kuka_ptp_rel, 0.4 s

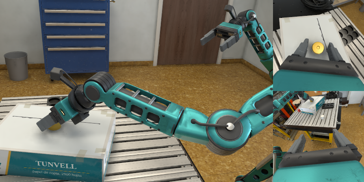R joints 21 27 2 124 -100 86 -24, 428 -131 221, 36 83 -44, 91 -42 -4, 94. L joints 45 47 -20 61 -129 52 -3, 654 517 106, 75 7 -66, 10 -99 0, 66. Torso joints 173. Camera 131 960 527, 45 -77 -44, -85 -53 6

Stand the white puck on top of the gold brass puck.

L: PTP_REL {A1 -4.73, A2 6.42, A3 2.15, A4 16.27, A5 0.30, A6 7.29, A7 9.23}
